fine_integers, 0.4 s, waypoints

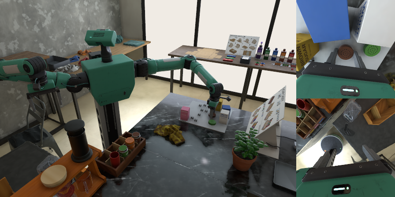R 384 -427 356, 0 0 -100, 0 -100 0, 110. L 519 584 28, 0 -1 -100, 50 -86 0, 51. Base. Camera 1383 -400 863, -77 41 -49, 49 87 -3
38418,-42730,35557,-31415,-4,37,11000,51879,58407,2827,30274,8163,-78,5139,0,0,0

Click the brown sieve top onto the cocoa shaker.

38361,-42735,35578,-31410,-3,32,11000,51814,51620,7144,30574,6898,-63,4151,0,-10,-2
